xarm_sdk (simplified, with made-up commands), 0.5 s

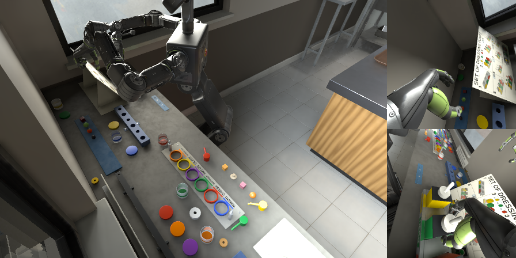R 461 -12 147, 1 0 -100, -31 95 0, 58, tips 15 10 124, 23 83 126, 7 83 125, -10 40 66, -21 39 60. L 423 333 346, 1 0 -100, -100 0 -1, 59, tips 15 -10 124, 24 -84 126, 7 -84 125, -10 -40 66, -21 -39 59. Base. Camera -284 1176 962, 15 -67 -73, -97 -23 1
right.set_servo_cartesian([461.2, -12.1, 147.4, -179.8, 0.6, -161.9])
right.set_gripper_position(515)
right.move_thumb(15.0, 10.0, 124.2)
right.move_index(23.3, 83.3, 125.6)
right.move_middle(6.5, 83.0, 125.5)
right.move_ring(-9.5, 40.3, 65.7)
right.move_little(-21.2, 38.8, 59.7)
left.set_servo_cartesian([422.5, 333.1, 345.8, -179.6, 0.3, -90.2])
left.set_gripper_position(525)
left.move_thumb(15.0, -9.8, 124.3)
left.move_index(24.2, -84.2, 125.5)
left.move_middle(6.6, -83.9, 125.4)
left.move_ring(-9.8, -40.1, 66.0)
left.move_little(-21.1, -39.4, 59.5)
base.move(0.0, 0.0, 0.0)

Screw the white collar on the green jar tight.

right.set_servo_cartesian([461.4, -10.6, 147.2, -180.2, 0.9, -140.1])
right.set_gripper_position(240)
right.move_thumb(15.9, 29.1, 122.1)
right.move_index(23.1, 72.2, 124.4)
right.move_middle(6.4, 71.3, 123.5)
right.move_ring(-9.5, 40.4, 63.7)
right.move_little(-21.2, 38.8, 57.7)
left.set_servo_cartesian([422.1, 333.9, 345.5, -179.7, 0.2, -90.2])
left.set_gripper_position(521)
left.move_thumb(14.9, -10.1, 124.3)
left.move_index(24.2, -85.0, 125.5)
left.move_middle(6.7, -83.7, 125.4)
left.move_little(-21.7, -39.5, 59.0)
